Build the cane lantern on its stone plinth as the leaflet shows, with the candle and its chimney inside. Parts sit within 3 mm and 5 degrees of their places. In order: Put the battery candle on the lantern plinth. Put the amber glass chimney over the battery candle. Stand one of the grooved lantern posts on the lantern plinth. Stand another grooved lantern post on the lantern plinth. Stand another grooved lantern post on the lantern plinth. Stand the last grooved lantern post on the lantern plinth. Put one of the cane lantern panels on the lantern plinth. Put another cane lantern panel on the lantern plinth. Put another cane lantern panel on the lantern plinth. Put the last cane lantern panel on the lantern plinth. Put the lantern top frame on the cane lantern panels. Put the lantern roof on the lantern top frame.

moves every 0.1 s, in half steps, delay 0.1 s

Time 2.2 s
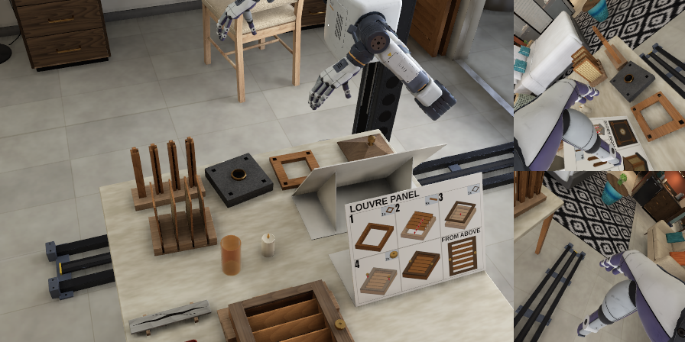C544 R488759695500600500405500470096t515488623i521606624m504606625r487607622l472604602e496729782 L559752594500600500595500530096t515512623i521394624m504394625r487393622l472396602e641760603

hold
B502500502
B507500508
B513500516
B521500525
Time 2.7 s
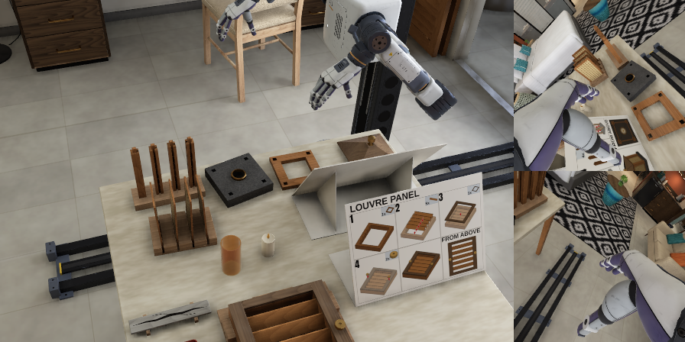C544 R487759690500600500406500467096t515488623i521606624m504606625r487607622l472604602e492729779 L560752591500600500594500533096t515512623i521394624m504394625r487393622l472396602e642760603

B528500532
B535499540
B541497547
B548496554
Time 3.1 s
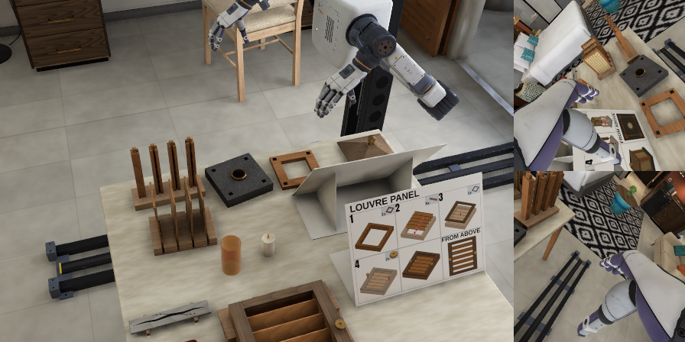C544 R479759671500600500410500456096t515488623i521606624m504606625r487607622l472604602e475729761 L564752582500600500590500544096t515512623i521394624m504394625r487393622l472396602e644761604

B553494559
B557490564
B562486569
B565483572
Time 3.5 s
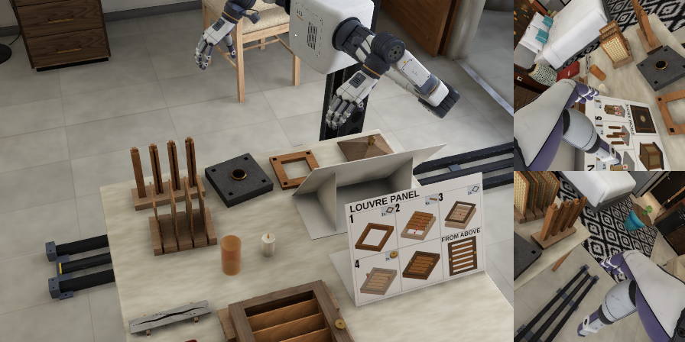C544 R471759646500600500419500441096t515488623i521606624m504606625r487607622l472604602e450729732 L569752573500600500581500558096t515512623i521394624m504394625r487393622l472396602e644761608

B567479575
B568474577
B568469578
B565466577
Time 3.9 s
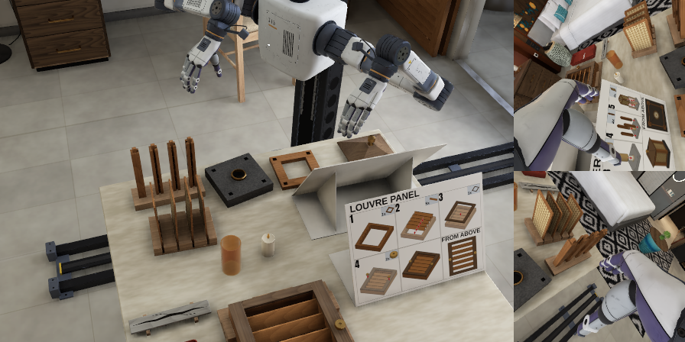C544 R462759616500600500434500425096t515488623i521606624m504606625r487607622l472604602e423729695 L575753566500600500566500575096t515512623i521394624m504394625r487393622l472396602e641761618

B562463576
B558461574
B553460572
B548459569
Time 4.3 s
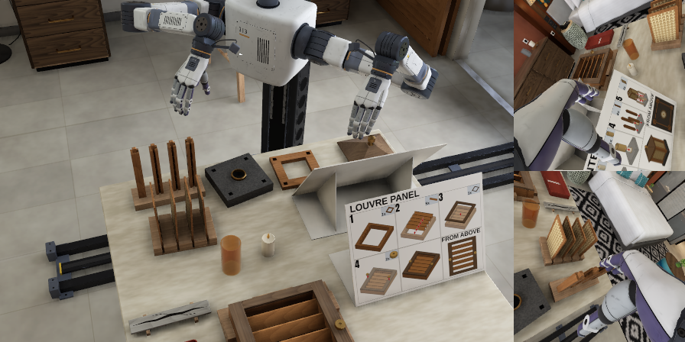C544 R459759592500600500452500412096t515488623i521606624m504606625r487607622l472604602e403729660 L579752568500600500548500588096t515512623i521394624m504394625r487393622l472396602e632761632

B542460564
B537461559
B531464553
B525469545
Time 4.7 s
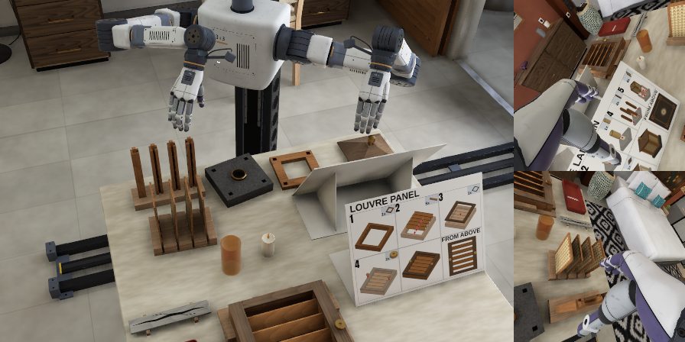C544 R458759576500600500470500405096t515488623i521606624m504606625r487607622l472604602e392729635 L581752576500600500530500595096t515512623i521394624m504394625r487393622l472396602e622761647

B520473539
B515479532
B511484524
B507489516
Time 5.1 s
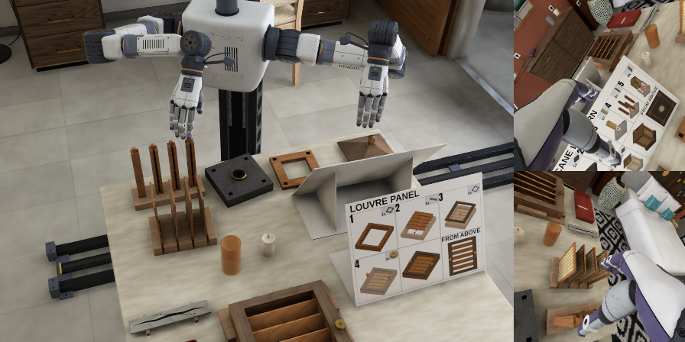C544 R459759571500600500478500403096t515488623i521606624m504606625r487607622l472604602e388729622 L582752580500600500523500597096t515512623i521394624m504394625r487393622l472396602e616760656

hold
hold
hold
hold
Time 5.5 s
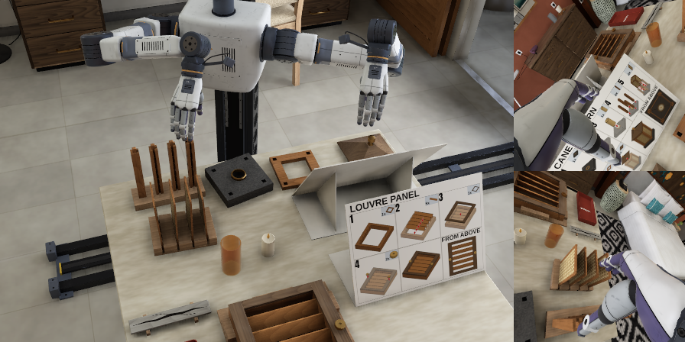C544 R460759570500600500479500402096t515488623i521606624m504606625r487607622l472604602e387729620 L582752581500600500521500598096t515512623i521394624m504394625r487393622l472396602e615760658

hold
hold
hold
hold
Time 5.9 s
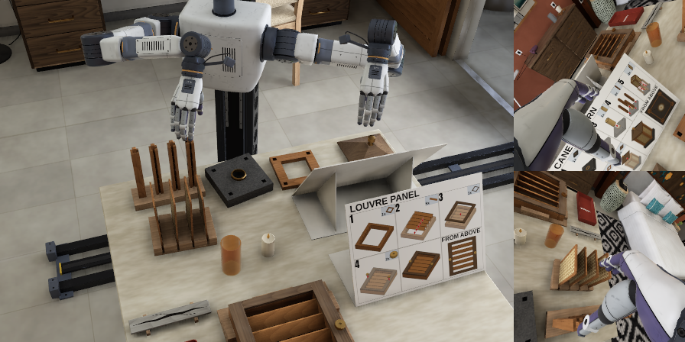C544 R460759570500600500479500402096t515488623i521606624m504606625r487607622l472604602e387729620 L582752581500600500521500598096t515512623i521394624m504394625r487393622l472396602e615760657

L498500500
L496500498
L492500498500502500500
L492500498500502502500
L490500499500502502500e498504492
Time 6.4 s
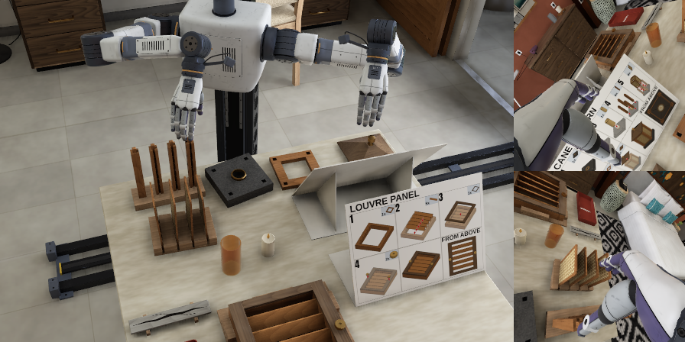C544 R460759570500600500479500402096t515488623i521606624m504606625r487607622l472604602e387729620 L581752581500600500522500598096t515512623i521394624m504394625r487393622l472396602e615760657

L488500497500502502500e497504488
L486498497e497502486
L482498497500504500500e497498488
L480498497e497502486
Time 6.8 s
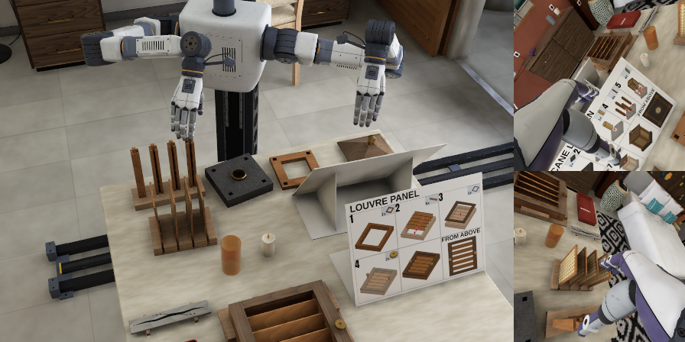C544 R460759570500600500479500402096t515488623i521606624m504606625r487607622l472604602e387729620 L579752580499600500523500597096t515512623i521394624m504394625r487393622l472396602e615761655

L480496495500504502500e497498486
L480496497e497500486
L480494497500504502500e497494488
L478496499500504500500e497496488
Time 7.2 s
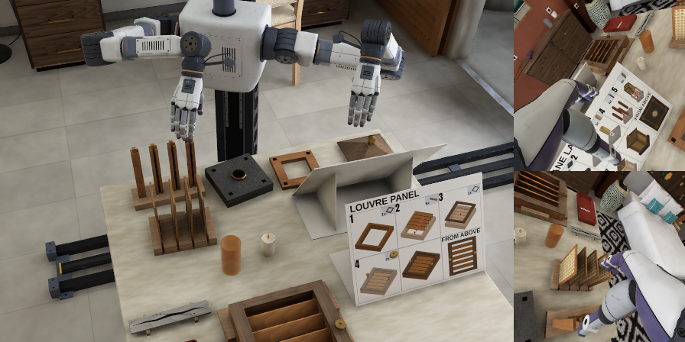C544 R460759570500600500479500402096t515488623i521606624m504606625r487607622l472604602e387729620 L574751580498600500526500597096t515512623i521394624m504394625r487393622l472396602e614760652

L478494499e497492488
L476492499498502498500e497494488
L478490499498504498500e497492488
Re500500500 L478492501e497492488
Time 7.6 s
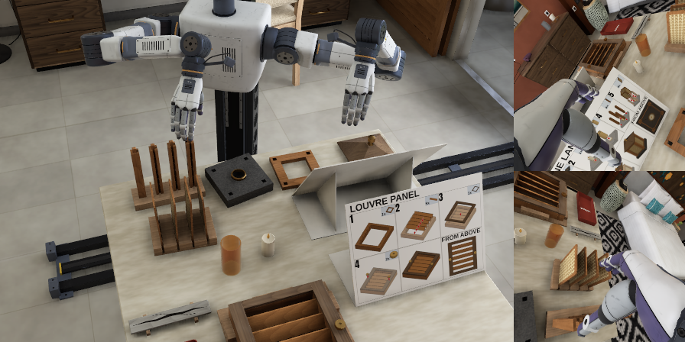C544 R460759570500600500479500402096t515488623i521606624m504606625r487607622l472604602e387729620 L570750580499600499528501596096t515512623i521394624m504394625r487393622l472396602e614759650

L480492503e497490490
L480490503500502498500e497488488
L482490505e497486490
Re502498500 L484488505500500498500e498484494
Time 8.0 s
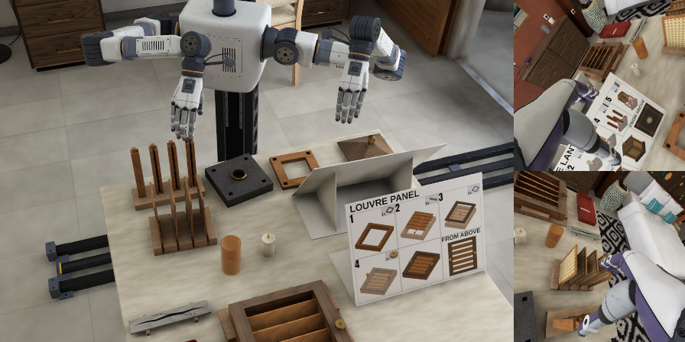C544 R460759570500600500479500402096t515488623i521606624m504606625r487607622l472604602e387729620 L566748580500600499530501596096t515512623i521394624m504394625r487393622l472396602e613757648

L486490507500498498500e500484500
Re500502500 L488490507e500486498
L490492509500498496500e500484502
L493492510e500488504
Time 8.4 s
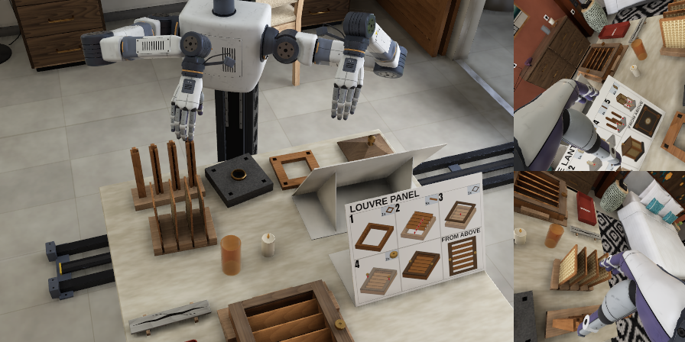C544 R460759570500600500479500402096t515488623i521606624m504606625r487607622l472604602e387729620 L563746582502600499528500596096t515512623i521394624m504394625r487393622l472396602e613753648

L495494510500496498500e500490504
L497492510500496498500
L499494510500496498500
L499494510500496498500e502496504
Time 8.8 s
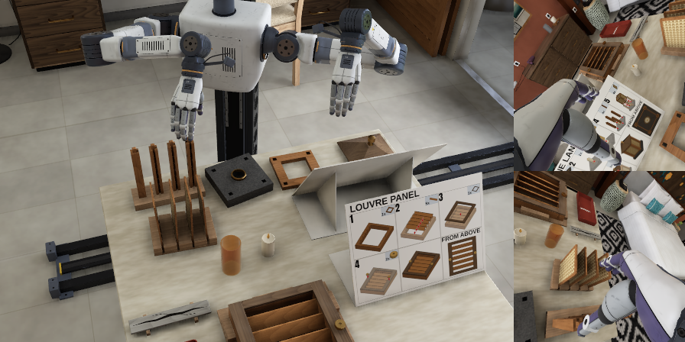C544 R460759570500600500479500402096t515488623i521606624m504606625r487607622l472604602e387729620 L563745584504600499526500597096t515512623i521394624m504394625r487393622l472396602e613751649

L501496510500494500500e500502500
L503496510500494500500e498506496
Re500498498 L505498512500496500500e503492518
L505498510500496500500e507484526
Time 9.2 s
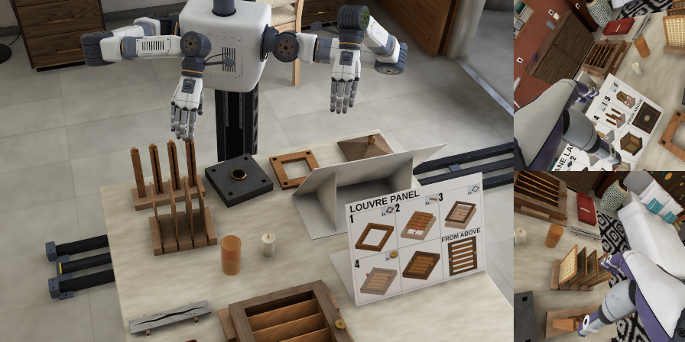C544 R460759570500600500479500402096t515488623i521606624m504606625r487607622l472604602e387729620 L563744585504600499523500597096t515512623i521394624m504394625r487393622l472396602e613752648

L507498514500494502500e508482532
L511496515500492504500e508488530
L509500514500492504500e507498520
L507502510500494502500e505500512
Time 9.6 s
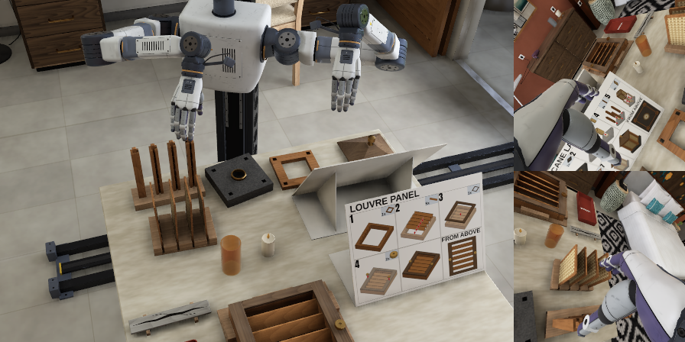C544 R460759570500600500479500402096t515488623i521606624m504606625r487607622l472604602e387729620 L564744588503600499520500598096t515512623i521394624m504394625r487393622l472396602e614750653

L502504508500496502500e504500508
L502502508500496502500e502504506
L502500506e502504504
L504502506502498502500e502504504
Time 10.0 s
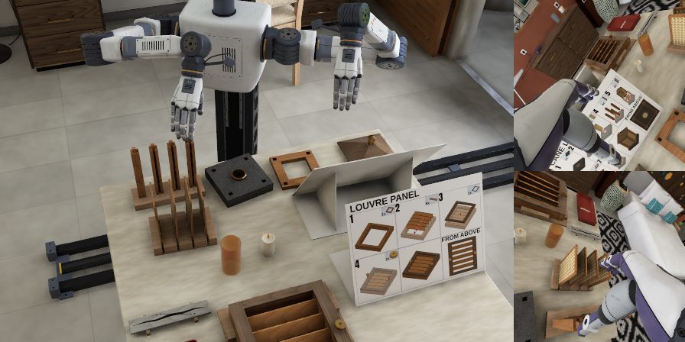C544 R460759570500600500479500402096t515488623i521606624m504606625r487607622l472604602e387729620 L564744589502600499516500599096t515512623i521394624m504394625r487393622l472396602e615751655

L502504504502498502500e502502504
L502502504500498502500e502504504
hold
L502500504500498502500
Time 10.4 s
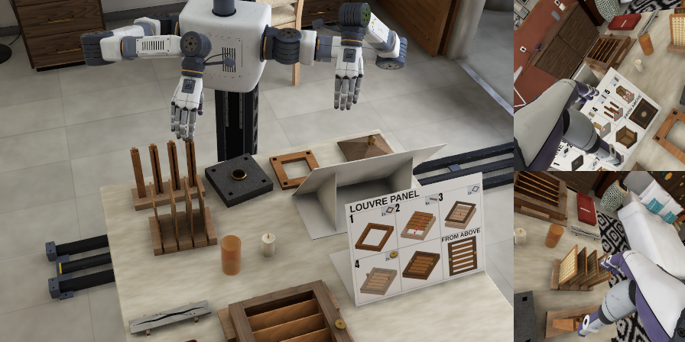C544 R460759570500600500479500402096t515488623i521606624m504606625r487607622l472604602e387729620 L565745590500600500515500599096t515512623i521394624m504394625r487393622l472396602e615751655

L500502502
hold
hold
hold
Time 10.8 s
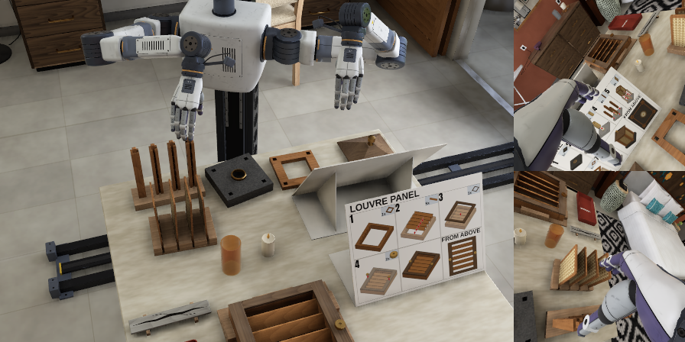C544 R460759570500600500479500402096t515488623i521606624m504606625r487607622l472604602e387729620 L565745590500600500515500599096t515512623i521394624m504394625r487393622l472396602e615751656

hold
Lr500504501
Li501500500m501500500r500524499l501512505
Li502500500m502500500r501557481l505543504
Li502500500r502559455l507562480
Lr502537451l505549456
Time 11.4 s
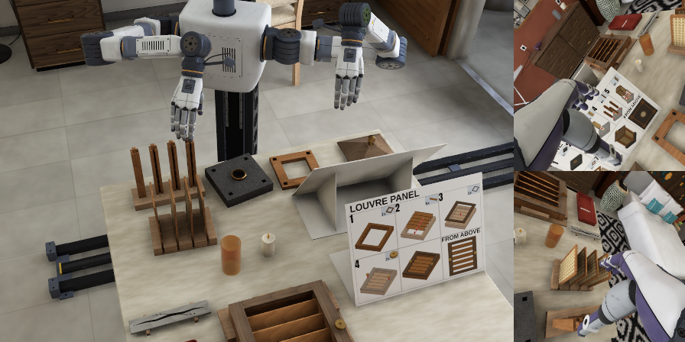C544 R460759570500600500479500402096t515488623i521606624m504606625r487607622l472604602e387729620 L565745590500600500515500599096t515512623i523395624m505394625r488438612l475426609e615751656

Ll503521459
Ll501502478
Lr501500498l500499492
R490498499 L492506494500496500500t500498501i500502501m500501500r501499495l500499495
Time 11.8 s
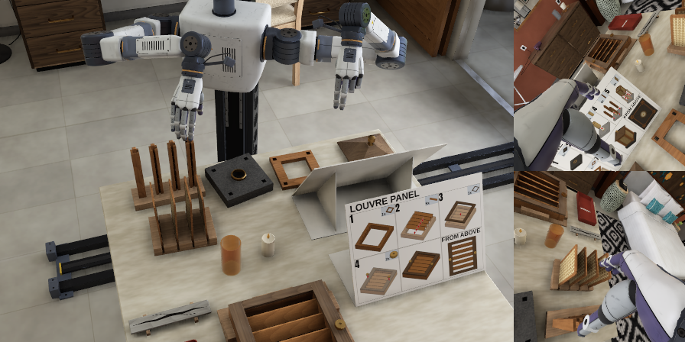C544 R460759570500600500479500402096t515488623i521606624m504606625r487607622l472604602e387729620 L565745590500600500515500599096t515512623i523394624m506394625r489461570l479462563e615751656

R456492496 L467524482500486500500t500494502i500505502m500503501
R420488494 L440542465500478500500t500499500i500503501m500501500
R391484492 L418556454500470498500t500490503i500507502m500507501r500500498l500500499
R383484490 L411560451500466498500t500497501i501503500m500504500r499500500l501500500e467506398
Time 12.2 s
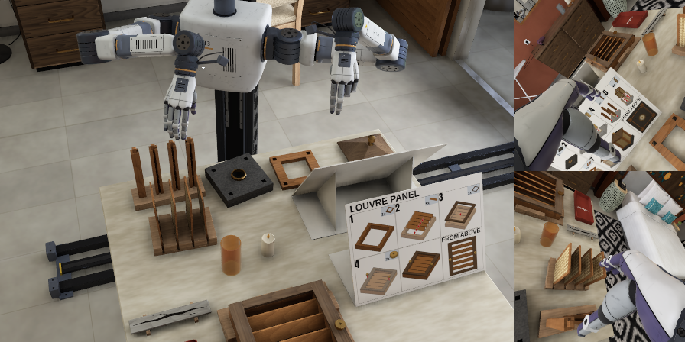C544 R450757569500600500479500402096t515488623i521606624m504606625r487607622l472604602e377730625 L558751586500600500504500600096t515509624i523398626m506396626r490459566l479461559e613752646

R381482492 L409564449500466500500t500498500m500504499l500500501e456506388
R383482492 L413562448500466500500t500496501i500499500m500500499l501500500
R383480492 L417564446500466500500t500502499i500497499m500500499
R381480492e464508534 L419566440500464500500t500498499i500503499m500505500e435504399
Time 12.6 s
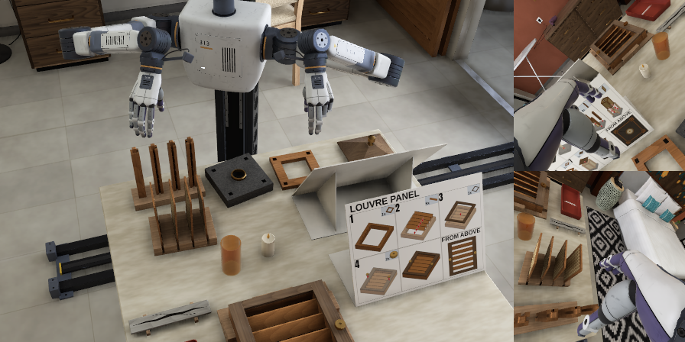C544 R426754568500600500479500402096t515488623i521606624m504606625r487607622l472604602e363732636 L540763576500600500481500598088t515503625i524400626m506400625r490460566l479461559e602754623

R381482492e449516553 L426566434500464500500e437488413
R383482492 L436566427498464500500t500497500i500507499m500506501l500500501e436476429
R381480492 L446566421498464500500t500495500i500503499m500504500e437470437
R387480492 L455566412498462500500t500495500i500505500m500505500e435472441
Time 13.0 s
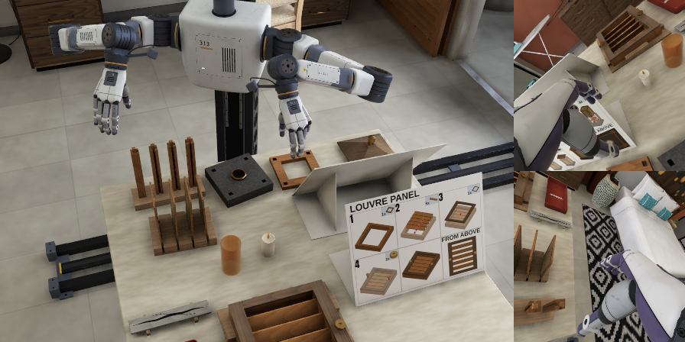C544 R403750566500600500479500402096t515488623i521606624m504606625r487607622l472604602e353735646 L525777562500600500457500590080t515502625i524407625m506406625r490460566l479461560e589750608

R400486493 L467564406498464500500i500504500e431492444
R420490494 L475566403500464500500t500496500i500505500m501505500e429512446
R456494496 L481566403500466500500i500502500m500502500e431524452
L485564405498468500500t500489500i500505500m500505499r501500498l500500498e430526456
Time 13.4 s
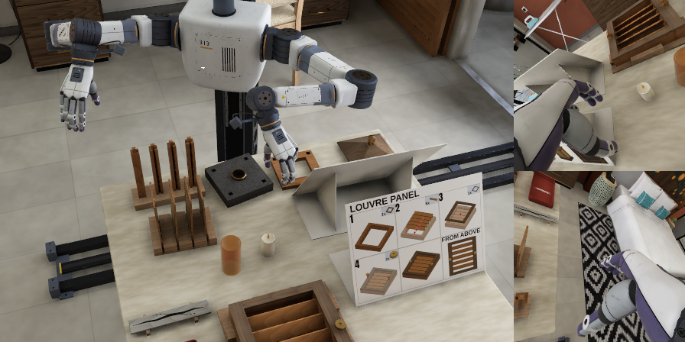C544 R384747565500600500479500402096t515488623i521606624m504606625r487607622l472604602e349737652 L519789544501600501436500577069t515496624i524412625m506412625r490460566l479461560e575751597

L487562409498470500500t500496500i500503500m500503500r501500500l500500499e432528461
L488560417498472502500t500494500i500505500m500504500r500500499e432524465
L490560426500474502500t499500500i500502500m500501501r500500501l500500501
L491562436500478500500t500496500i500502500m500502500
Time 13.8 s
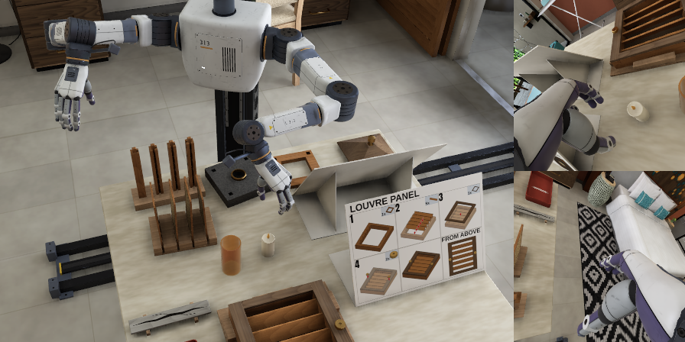C544 R384747565500600500479500402096t515488623i521606624m504606625r487607622l472604602e349737652 L516801526501600500422500562058t515489625i524417625m506416625r490460565l478461559e561756590

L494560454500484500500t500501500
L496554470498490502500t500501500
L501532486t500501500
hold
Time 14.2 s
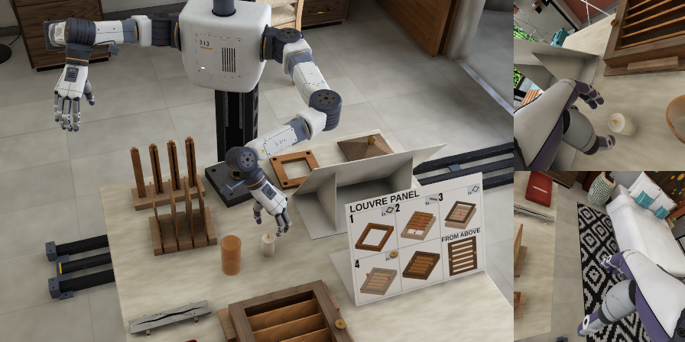C544 R383747565500600500479500402096t515488623i521606624m504606625r487607622l472604602e349737652 L514813518500600500416500554057t515489625i524418625m506417625r490460566l478461560e554761588

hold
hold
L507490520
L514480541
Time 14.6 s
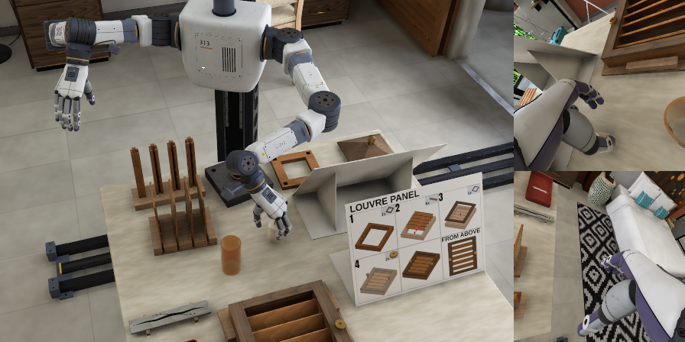C544 R383747565500600500479500402096t515488623i521606624m504606625r487607622l472604602e349737652 L514813518500600500416500554056t515489625i524418625m506417625r490460566l478461560e555761588

L521478557
L521488559e545490516
L516508543
L509524526
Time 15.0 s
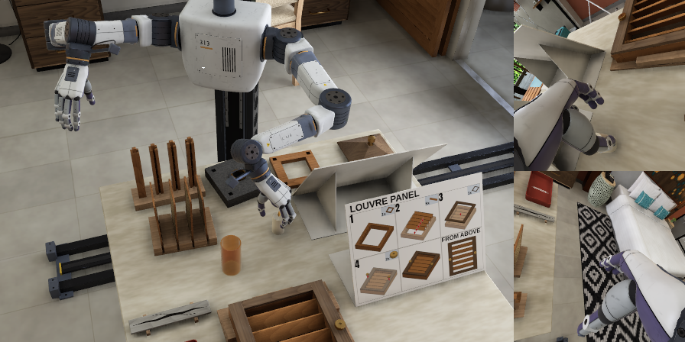C544 R384747565500600500479500402096t515488623i521606624m504606625r487607622l472604602e349737652 L518810529500600499416500554056t515489625i524418625m506417625r490460566l478461560e565759592

L505522510
L500510502
hold
hold
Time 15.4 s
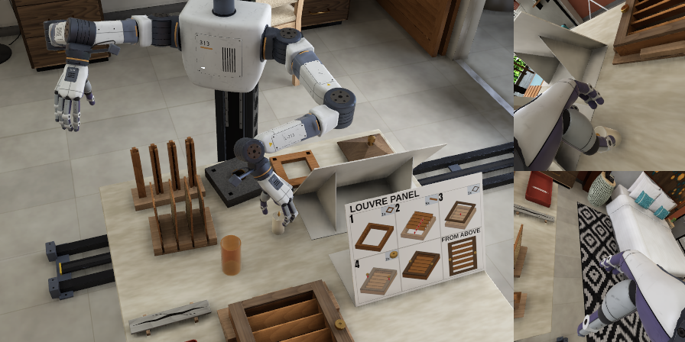C544 R383747565500600500479500402096t515488623i521606624m504606625r487607622l472604602e349737652 L519813531500600500416500554056t515489625i524418625m506417625r490460566l478461560e566761592

hold
L507486524
L516476547
L519488551
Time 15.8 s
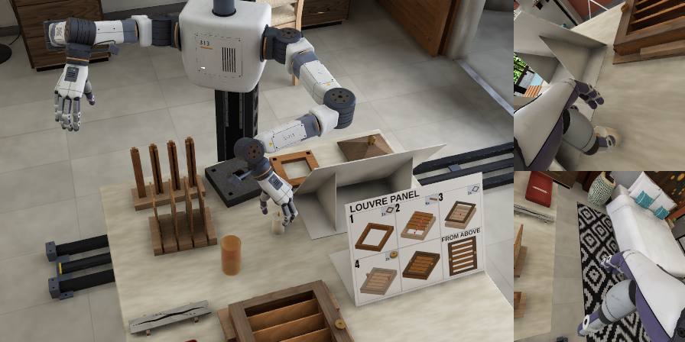C544 R383747565500600500479500402096t515488623i521606624m504606625r487607622l472604602e349737652 L520812533500600500416500554056t515489625i524418625m506417625r490460566l478461560e569760594

L514514535
L507522518
hold
L500502500
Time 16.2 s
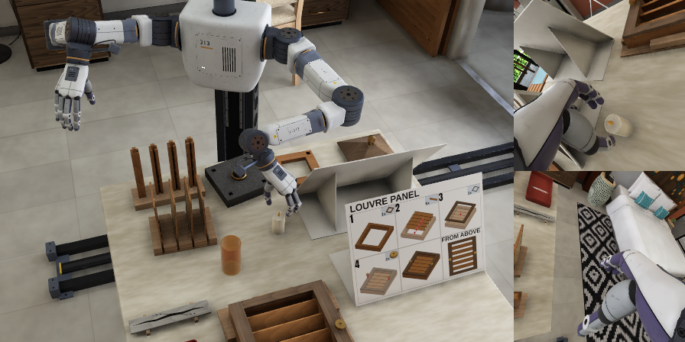C544 R384747565500600500479500402096t515488623i521606624m504606625r487607622l472604602e349737652 L522813540500600500416500554056t515489625i524418625m506417625r490460566l478461560e573762596

hold
hold
L500520500t500497500i500502500m500501500
L500538500t500492499i500504500m500504500r500500498l501500498
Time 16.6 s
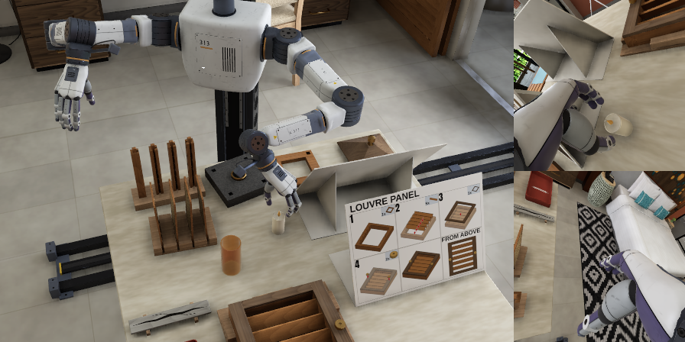C544 R383747565500600500479500402096t515488623i521606624m504606625r487607622l472604602e349737652 L522814540500600500416500554056t515488625i524418625m506417625r490460566l478461560e572762596

L500550500t500498500i500501500m500501500r499500500l501500500
L500546500t500493500i500504500m500504500r500500499l501500499e494514498
L500542500t500492500i500510500m500510500r500500501l500500501
L500536500500500500500t500489500i500512500m500512500
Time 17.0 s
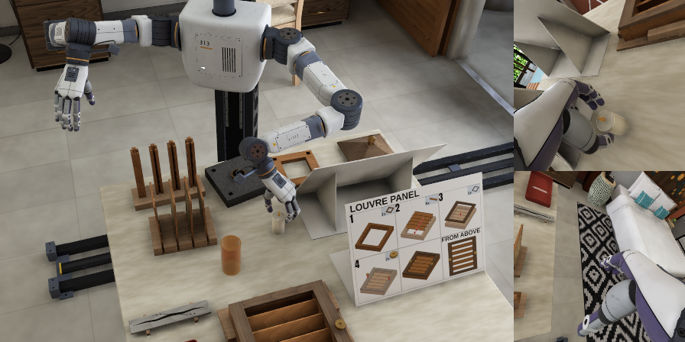C544 R384747565500600500479500402096t515488623i521606624m504606625r487607622l472604602e349736652 L522822540500600500416500554046t515482624i524422625m506421625r490460565l479461559e572765596

L500522502t500492500i500511500m500511500
L500508500t500496499i500501499m500500499
Lt501489497i499503499m500501498r500500497l500500498
Lt501483495i499505498m500504497l501500497
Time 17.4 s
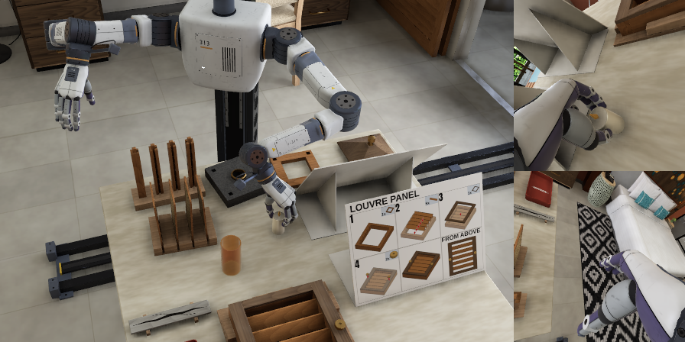C544 R383747565500600500479500402096t515488623i521606624m504606625r487607622l472604602e349737652 L522826540500600500416500554033t515477625i524429625m506429625r490460566l479461559e571767596

Lt501485496i499507498r500500497
L498488506500502500500t501485496i499509498m500508498r500500497l501499497
L491464516500504500500r500500497
L478446533500510500500r500500497l500500498
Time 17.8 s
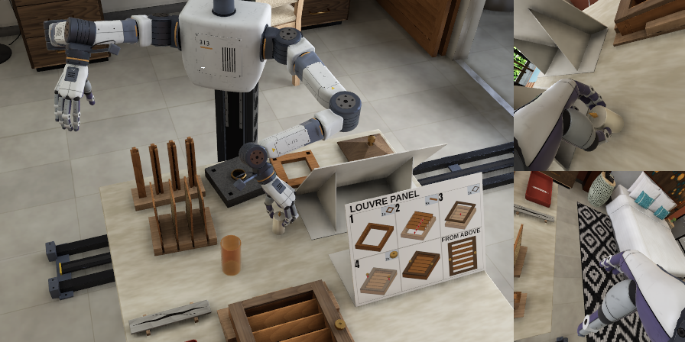C544 R383747565500600500479500402096t515488623i521606624m504606625r487607622l472604602e349737652 L522825540500600500416500554032t515475624i524428625m506428624r490460562l479460556e572766596

L465450554500516500500r500500497l500500498
L454458573500522500500e504472500
L448466583500524500500r500499497l500499498e496450494
Re500502500 L446470587502524500500e487430491
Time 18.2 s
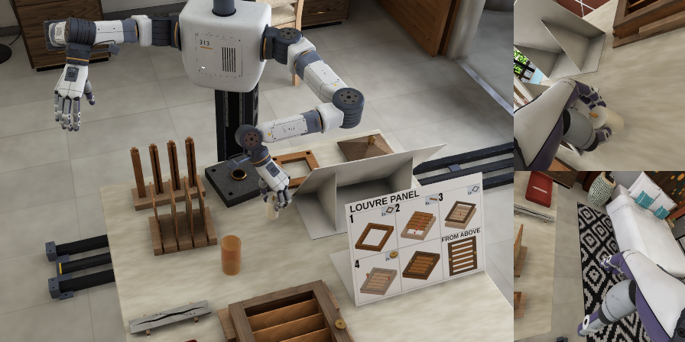C544 R383747565500600500479500402096t515488623i521606624m504606625r487607622l472604602e349736652 L515815552500600499423500564031t515475624i524429625m506429624r490460559l479460553e573760596

L443472591502526500500e475424487
L441474591502526500500t502485496r499499499l500499499e469418488
L443476589502526500500e459414488
L446482587502526500500e453432488
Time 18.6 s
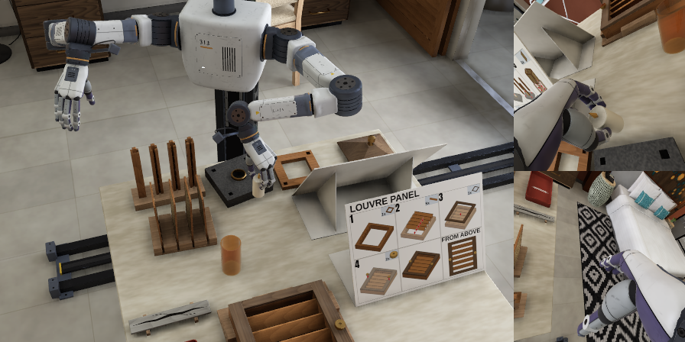C544 R383747565500600500479500402096t515488623i521606624m504606625r487607622l472604602e349737652 L504810570500600499435500576031t515475624i524429625m506429624r490459557l478459552e567744594

L448484581502524500500r500498499e451450487
L452496577502522500500e445458487
L458506568502520500500e443470487
L467518554502516500500e453490486
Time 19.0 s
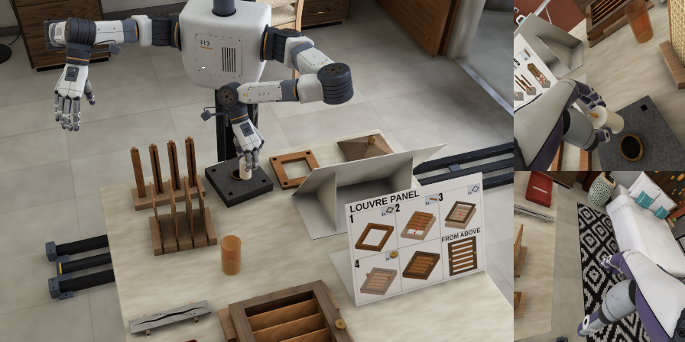C544 R384747565500600500479500402096t515488623i521606624m504606625r487607622l472604602e349737652 L494808586500600500448500586031t516475624i524429625m506429624r490457556l478458551e557735591

L480532531500510500500
L491534515
L498520504
L500506500502500500500
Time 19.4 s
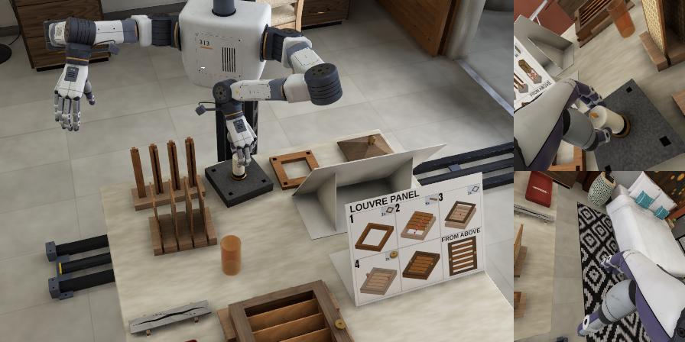C544 R383747565500600500479500402096t515488623i521606624m504606625r487607622l472604602e349737652 L490813592500600500454501589031t516475624i524429625m506429624r490457556l478458551e552738589

L500500500
hold
hold
L500504500
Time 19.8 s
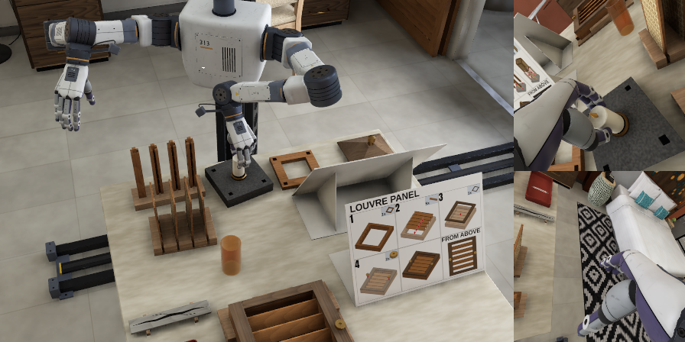C544 R383747565500600500479500402096t515488623i521606624m504606625r487607622l472604602e349737652 L490814592501600500454500589031t516475624i524429625m506429624r490457556l478458551e552738589

L500508500
L500512500
L500512500
L500512500
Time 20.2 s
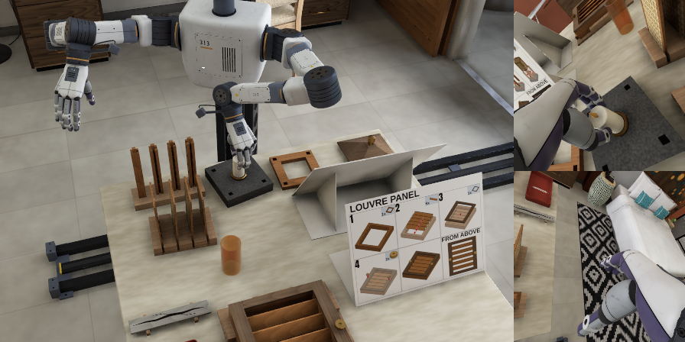C544 R383747565500600500479500402096t515488623i521606624m504606625r487607622l472604602e349737652 L490815592501600500454500589031t516475624i524429625m506429624r490457556l478458551e551740589

L500512500
L500512500
L500512500
L500512500
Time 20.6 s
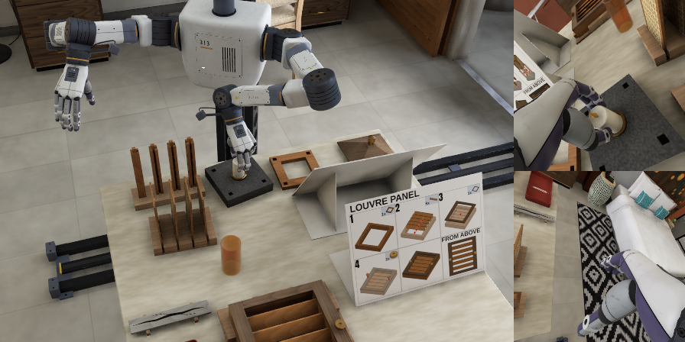C544 R383747565500600500479500402096t515488623i521606624m504606625r487607622l472604602e349737652 L490818592501600501454500589031t516475624i524429625m506429624r490457556l478458551e551741588

L500512500
L500512502
L500514502
L500510500
